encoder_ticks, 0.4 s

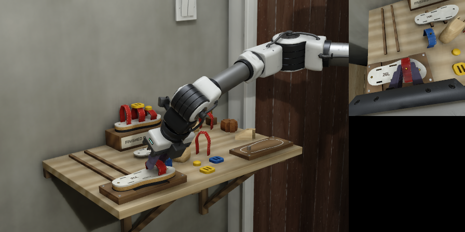R joints -34 93 -103 79 -121 86 105, 559 597 896, 60 13 -79, 21 -98 0, 21. Torso joints 651. Base. Camera -479 1044 1328, 87 -42 -27, -44 -90 -3
1666,3107,878,2942,666,3028,3239,21,651,0,0,2048

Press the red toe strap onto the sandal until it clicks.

1668,3110,879,2946,667,3030,3241,0,651,0,0,2048
